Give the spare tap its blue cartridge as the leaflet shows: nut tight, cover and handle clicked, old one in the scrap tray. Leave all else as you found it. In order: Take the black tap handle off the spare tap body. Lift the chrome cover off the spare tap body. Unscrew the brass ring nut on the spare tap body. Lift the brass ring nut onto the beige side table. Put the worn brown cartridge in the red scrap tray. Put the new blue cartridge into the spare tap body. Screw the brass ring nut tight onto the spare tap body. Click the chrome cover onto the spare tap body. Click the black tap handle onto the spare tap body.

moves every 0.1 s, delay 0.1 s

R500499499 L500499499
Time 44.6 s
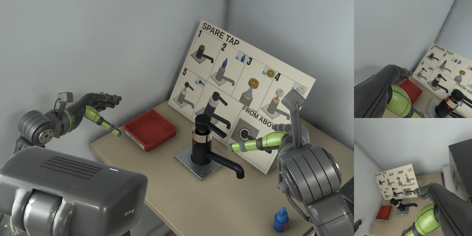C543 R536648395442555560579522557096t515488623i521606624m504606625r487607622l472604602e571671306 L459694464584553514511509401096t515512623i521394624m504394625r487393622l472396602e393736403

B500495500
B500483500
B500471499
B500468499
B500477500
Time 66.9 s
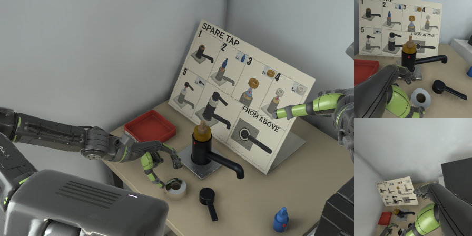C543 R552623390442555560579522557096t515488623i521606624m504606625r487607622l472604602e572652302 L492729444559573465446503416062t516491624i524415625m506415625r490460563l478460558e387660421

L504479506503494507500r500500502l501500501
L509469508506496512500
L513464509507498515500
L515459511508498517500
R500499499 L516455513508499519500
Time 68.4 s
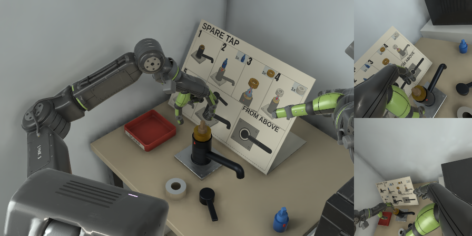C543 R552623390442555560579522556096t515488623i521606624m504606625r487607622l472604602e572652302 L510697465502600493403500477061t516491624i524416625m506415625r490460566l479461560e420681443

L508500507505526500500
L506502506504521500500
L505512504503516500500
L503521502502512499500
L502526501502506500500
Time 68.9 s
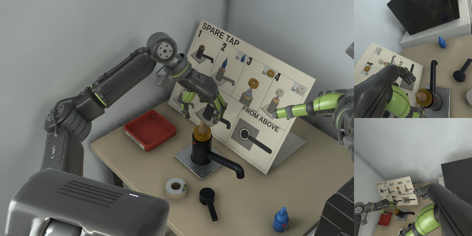C543 R552623390442555560579522556096t515488623i521606624m504606625r487607622l472604602e572652302 L514701469500600499402501518061t516491624i524416625m506415625r490460566l479461560e432684445

L500526500501502500500
L499519499
L500511498t499495500i500505500m500505500
L500505498
L500502499t500495500i500505500m500505500
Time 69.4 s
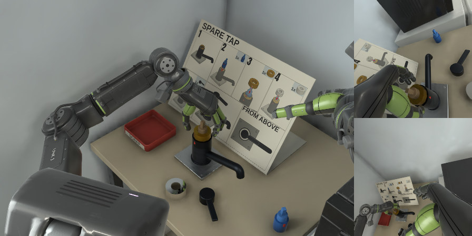C543 R552623390442555560579522557096t515488623i521606624m504606625r487607622l472604602e572652302 L515712470501600500402501522056t515489624i524418625m506418625r490460566l479461560e430688444

Lt500496500i500505500m500505500
Lt500496500i500505500m500505500
Lt500496500i500505500m501500500
L499499498500497500500t500496500i500505500
L499499498500486500500t500501500i500499500m500501500
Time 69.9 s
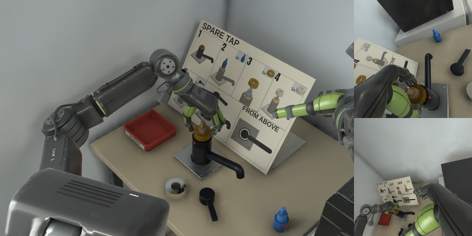C543 R552623390442555560579522556096t515488623i521606624m504606625r487607622l472604602e572652302 L515712470501600500402501521045t515483624i524425625m506422625r490460566l479461560e430688444

L499499499500472500500t501489498i499504499m499508498r500500499l500500499
L499499499500461501500t502477495i499510498m499513497r500500497l500500497
L499499499500455501500t503470492i498516497m500515496
L499499499501453500500t502474493m500515496r500500497l501500497
L498501500501452501500t502476493i498515497m500516496r500500497l501499498
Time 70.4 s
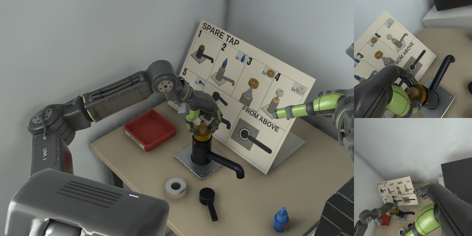C543 R552623390442555560579522557096t515488623i521606624m504606625r487607622l472604602e572652302 L515712469501600499409500458030t516472623i524429625m506425625r490460563l479461557e422686443

L498503500500453501500i498513497l501499498
L498503500500457501500t502478492i498514496m499516495r500500497l500500498
L497503500500467501500t502477491l500500498
L496503499500483502500r500499497l500500498
L496503499500495502500
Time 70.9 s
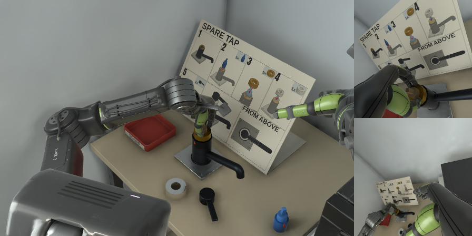C543 R552623390442555560579523556096t515488623i521606624m504606625r487607622l472604602e572652302 L516711470502600500460501408030t516472623i524430625m506425625r490460559l479460554e431689444

Lt502477492r500499498l500499498
hold
Lt502472489i498517495m500519494r499499499
Lt502471488r499498499
L496503499499497502500t502469487i497518495m500520493
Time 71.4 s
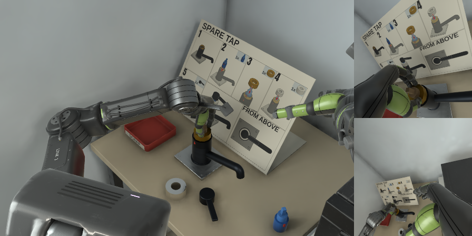C543 R552623390442555560579522557096t515488623i521606624m504606625r487607622l472604602e572652302 L515711470502600501462501408030t517472623i525430625m506426625r490458557l478459552e432689444

L497503499499491502500m499520493r500499500
L497503499499486502500t502467486i497519495m499521493
L497503498499484502500
L496503498499486502500t503465484i497520494m499521492
hold
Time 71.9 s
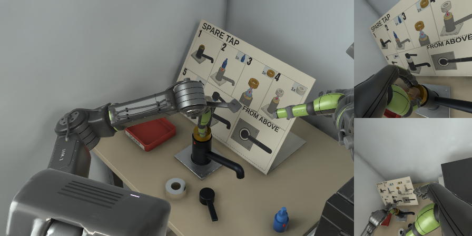C543 R552623390442555560579522556096t515488623i521606624m504606625r487607622l472604602e572652302 L516711470502600501482501402029t517472623i525430625m507426625r490457556l478459552e437690444

L496503498499498502500t503464482i496520493m499522491
hold
hold
L497500498t502467485i496518494m499520492
L497498498499501502500t500485496i498506498m499509497r500502502l500500501
L497496499499505502500t498509501i498491500m499494500r500500505l501502506
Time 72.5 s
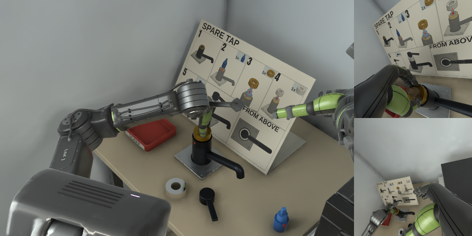C543 R552623390442555560579522556096t515488623i521606624m504606625r487607622l472604602e572652302 L516711470502600501486501401029t517472623i525430625m507426625r490457556l478459551e439690444

L497495499499510501500t498520501i499484500m500488500r500502506l500502504
L498494500500513501500t497523500i500482500m500486500r500501504l500501503
L500496500500513501500t499515500i500491500m500492500r500500502l500500502
L502497500500510501500t500505500m500498500r500500502
L502497499500507500500r500500502
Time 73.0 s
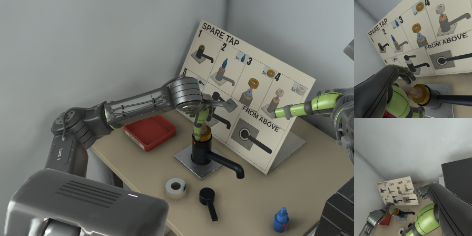C543 R551623390442555560579522557096t515488623i521606624m504606625r487607622l472604602e572652302 L515710470500600500468500405065t515493624i524413625m506413625r490459563l478461557e435689444

Lt500499500r500500502l501500502
Lr500500502
hold
Lr500501501
hold
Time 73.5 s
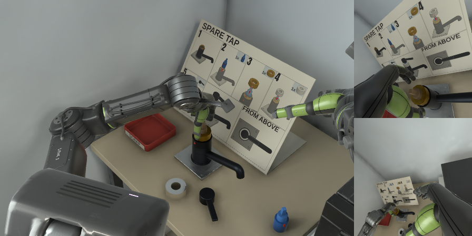C543 R552623390442555560579522556096t515488623i521606624m504606625r487607622l472604602e572652302 L515709470500600500462500407065t515493624i524413625m506413625r490460566l479461559e434689444

hold
L499505499
L499511499
L500511501
L502507503
L508503504
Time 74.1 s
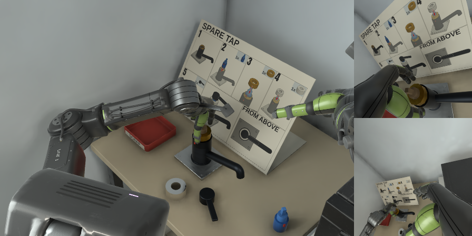C543 R552623390442555560579522556096t515488623i521606624m504606625r487607622l472604602e572652302 L515714471500600500463500407065t515493624i524413625m506413625r490460566l479461559e433690444

L513500505e515499502
L516498510
L517498515
L512498518t500492500
L505498520t497490500
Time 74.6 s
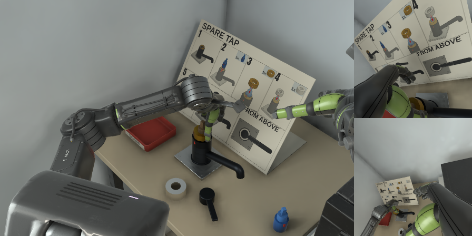C543 R552623389442555560579522556096t515488623i521606624m504606625r487607622l472604602e572652302 L523714476500600500462500407072t519500624i524413625m506413625r490460566l479461559e441691445

L496499519t494489500
L488499517t492492500
L480498512t488493500
L477499504t486500500
L479500494500501501500t488507500
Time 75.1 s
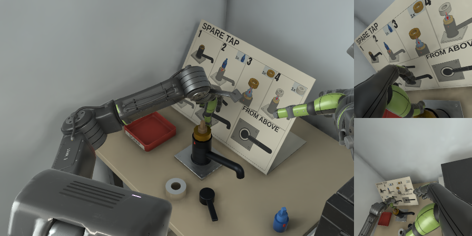C543 R552623390442555560579523556096t515488623i521606624m504606625r487607622l472604602e572652302 L520714485501600500463501407052t518481624i524413625m506413625r490460566l479461559e440690445

L484500486t492511500
L492499480t497514500
L500499478t502514500
L509499481t506512501
L515499485t510508501
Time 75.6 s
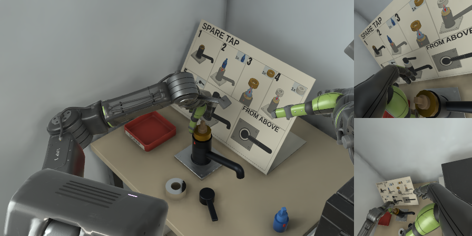C543 R552623390442555560579522557096t515488623i521606624m504606625r487607622l472604602e572652302 L514714479500600500463500407063t503491623i524413625m506413625r490460566l479461559e433689444

L519499492t513502502
L519499501t515496502
L516500510t513490501
L510500515t507486501
L501499518t501486501
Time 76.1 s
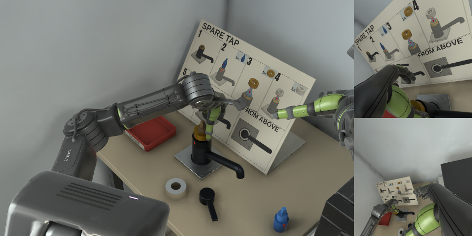C543 R552623389442555560579522556096t515488623i521606624m504606625r487607622l472604602e572652302 L523714477500600500462499408076t519504624i524413625m506413625r490460566l479461559e442691444

L492499517t497488500
L485498513t495491500
L480498507t492496500
L479499499t490502500
L481499491t488508500
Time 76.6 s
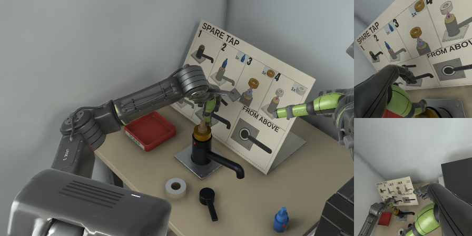C543 R552623390442555560579523556096t515488623i521606624m504606625r487607622l472604602e572652302 L519714485500600500463500407052t524480624i524413625m506413625r490460566l479461559e440690445

L486500483t488514501
L494500478t492519501
L504499477t499521501e500499500
L512500480t504518500e509499501
L518500488t509511500e515503501
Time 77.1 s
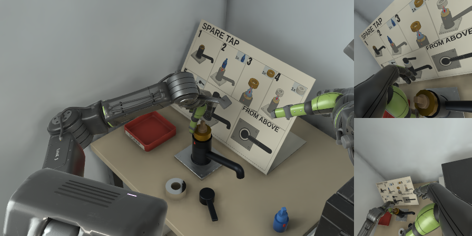C543 R551623390442555560579522557096t515488623i521606624m504606625r487607622l472604602e572652302 L515713477500600500463500407067t504495623i524413625m506413625r490460566l479461559e433689444

L520500496t512503501
L517500505t513497501
L513500513t510492501
L505500517t504489501
L497500518t498489501
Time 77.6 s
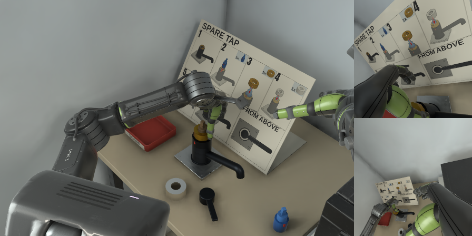C543 R552623390442555560579523556096t515488623i521606624m504606625r487607622l472604602e572652302 L524714478500600499462499407074t522502624i524413625m506413625r490460566l479461559e443690445

L489498516t495489500
L482498511t493491500
L478499505t490496500
L477499497t488504501
L478500491t486510501
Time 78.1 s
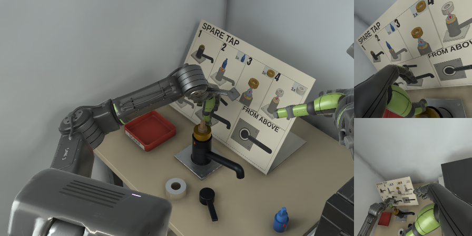C543 R552623390442555560579523556096t515488623i521606624m504606625r487607622l472604602e572652302 L520713485501600500463500407053t527481623i524413625m506413625r490460566l479461559e439690445

L481501487t485517500
L486500481t490520500
L492499475t496514499
L504499473t504503500
L514499474500502500500t507498501i500501500
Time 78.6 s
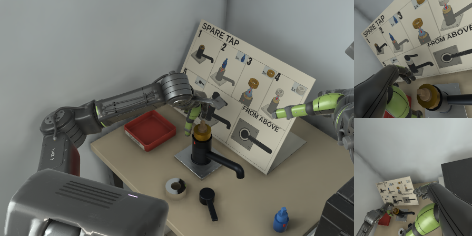C543 R552623390442555560579522557096t515488623i521606624m504606625r487607622l472604602e572652302 L511713476500600500463500407069t508497623i524413625m506413625r490460566l479461559e429688444

L512499483500513500500t506492501i499503500m500502500r500500499
L504499493500526500500t503496500i500501500m500501500r500499500
L499498498499539500500t501494500i500503500m500503500r500500499
L498498499499548500500t501500500i500499500m500500501r500500501
L499498500500549500500i500499500m500499500
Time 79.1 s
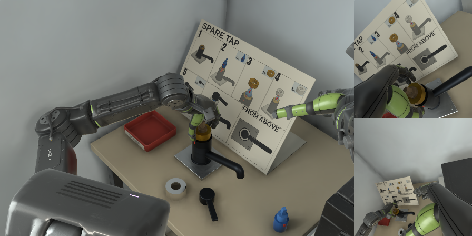C543 R552623390442555560579522557096t515488623i521606624m504606625r487607622l472604602e572652302 L515714470499600500425499434059t515490624i524416625m506415625r490460566l479461559e426688443

L500498500500548499500t500502500m500499500e499497500
L500499499499548499500
L500498499499548499500
L499499499499550500500r500500499
L499498499500551500500
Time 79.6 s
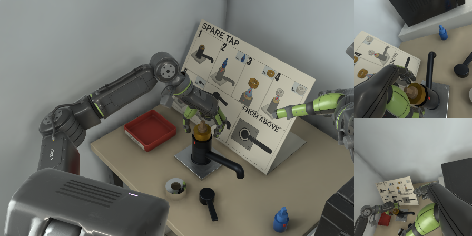C543 R552623390442555560579522556096t515488623i521606624m504606625r487607622l472604602e572652302 L515714470499600500402499520062t515491624i524415625m506414625r490460567l479461559e428688444

L500498498500537499500
L500498498500515500500
hold
hold
hold
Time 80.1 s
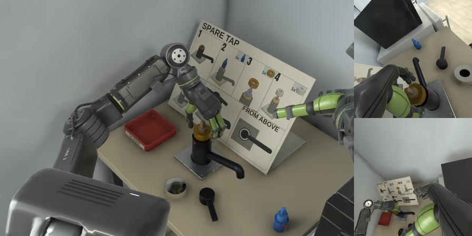C543 R552623390442555560579522556096t515488623i521606624m504606625r487607622l472604602e572652302 L515713470500600500420500559062t515492624i524415625m506414625r490460566l479461559e442689445

hold
hold
L500499499
hold
hold
L500499499500515500500
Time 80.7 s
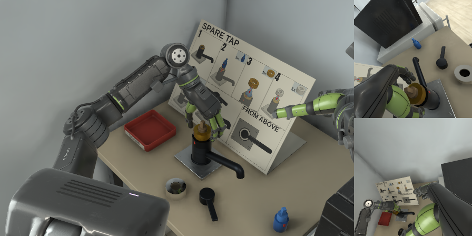C543 R552623390442555560579522556096t515488623i521606624m504606625r487607622l472604602e572652302 L515714470500600500419500559062t515492624i524415625m506414625r490460566l479461559e442689445

L500499499500528500500
L501498498500521500500
L500498498500508500500
hold
hold
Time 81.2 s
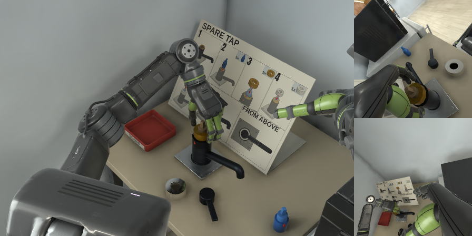C543 R552623390442555560579523556096t515488623i521606624m504606625r487607622l472604602e572652302 L515714471500600500439500579062t515492624i524415625m506414625r490460566l479461559e451687445

hold
L500499498
L500499499t500494500i500505500m500505500
L500499500501499499500
Li500505500m500505500
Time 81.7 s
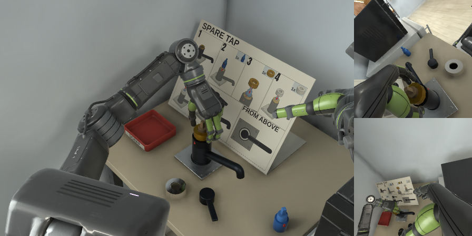C543 R552623390442555560579522557096t515488623i521606624m504606625r487607622l472604602e572652302 L515714471500600500439500579060t515491624i524416625m506416625r490460566l479461559e451687445

Lt500496500i500505500m500505500
Lt500496500i500505500m500505500
Lt500496500i500505500m500505500
Lt500496500i499500500m500501500
Lt500498500i500501500m500501499
L499498499500493500500t500493499i500504500m500504499r500500498l500500499
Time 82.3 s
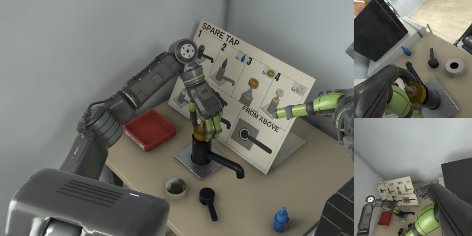C543 R552623390442555560579522556096t515488623i521606624m504606625r487607622l472604602e572652302 L515714471501600500438500579046t515484624i524423625m506423626r490460566l479461559e451687445

L500498499500480500500t501487498i500507499m500507498r500500497l500500497
L499499499501466500500t501487498i499508499r500500497e462505500
L499498499501455500500t501486498i499509499m500508499r500500497l501500497
L499498498500450500500r500500497
L499498498500450499500t502486498r500500497l501499498
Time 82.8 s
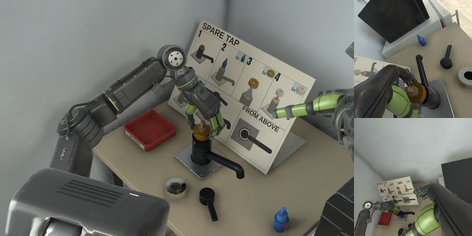C543 R552623390442555560579522557096t515488623i521606624m504606625r487607622l472604602e572652302 L515714471500600501409499541043t515482624i524424625m506424625r490460562l479461556e436689445

L500499498500451499500r500500497l500500498
L500499498500452500500
L500499498501453500500m500507498r500499497l500500498
L500498498501452500500
L500498498500451500500
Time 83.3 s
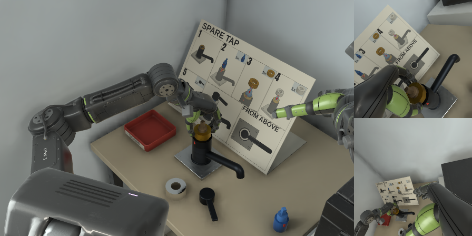C543 R552623390442555560579522557096t515488623i521606624m504606625r487607622l472604602e572652302 L515714471500600500412500452043t514482624i525425626m506425626r490460558l479460553e423686443

L500497499500454500500r499499499l500499499
L500496499501461501500e530504505
L500495498501476501500e522502503
L500496499500491501500r500498499l500499499e510501501
L500498499
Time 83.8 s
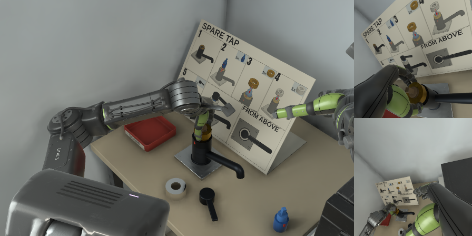C543 R552623390442555560579523556096t515488623i521606624m504606625r487607622l472604602e572652302 L515713470501600500468501405043t515482624i525425626m506425625r490459557l478459552e434689444

hold
L500498498501500500500
hold
hold
hold
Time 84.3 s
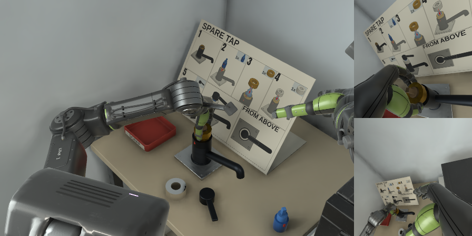C543 R552623390442555560579522556096t515488623i521606624m504606625r487607622l472604602e572652302 L515712470500600501469501405043t515482624i525425626m506425625r490457556l478458551e434689444

L500498499
hold
L500497498
hold
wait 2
L499487499
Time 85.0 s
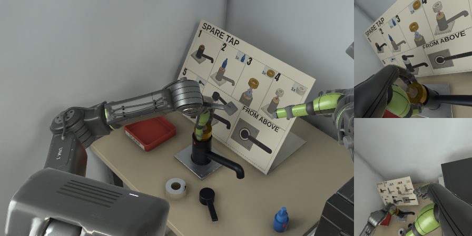C543 R552623390442555560579522556096t515488623i521606624m504606625r487607622l472604602e572652302 L515712470500600501469501405043t515482624i525425626m506425625r490457556l478458551e435689444

L499474499
L497468500
L492470503500498500500
L477481512500495500500
L462496518500492500500
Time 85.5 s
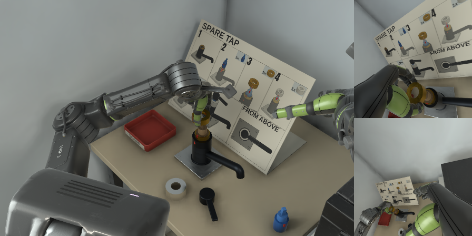C543 R552623390442555560579522556096t515488623i521606624m504606625r487607622l472604602e572652302 L513699472501600500471501404043t515482624i525425626m506425625r490457556l478458551e437685445

L458513511500490500500
L462526499500489500500
L471534487500489500500
L480539479500490500500
L485541476500491500500
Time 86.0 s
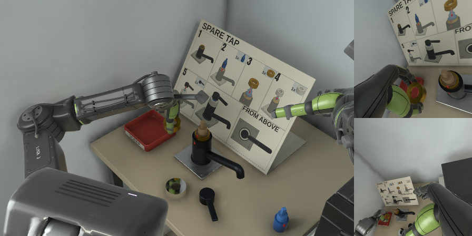C543 R552623390442555560579522557096t515488623i521606624m504606625r487607622l472604602e572652302 L493712473501600500490500400043t515482624i525425626m506425625r490457556l478458551e417682442

L487541476500492500500
L489538479500493500500
L491534484500494500500
L495527490
L498520495
